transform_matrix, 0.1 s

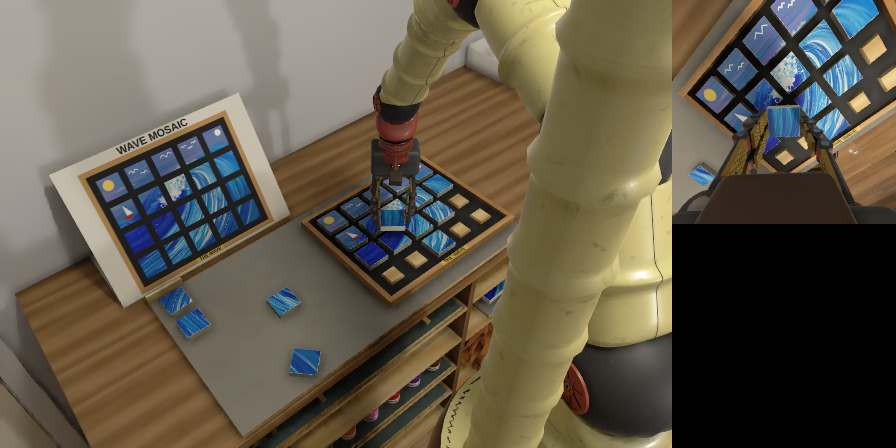R 639 -24 96, 0 1 -100, -36 -93 -1, 50. Base. Camera -160 341 940, 68 -20 -70, -33 -94 -5
matrix: 0.935 -0.355 -0.002 0.639 -0.355 -0.935 0.013 -0.024 -0.006 -0.011 -1.000 0.096; gripper: 0.050
base: 0.000 0.000 0.000

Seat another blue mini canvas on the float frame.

matrix: 0.993 -0.118 0.002 0.654 -0.118 -0.993 0.002 -0.091 0.001 -0.002 -1.000 0.095; gripper: 0.046
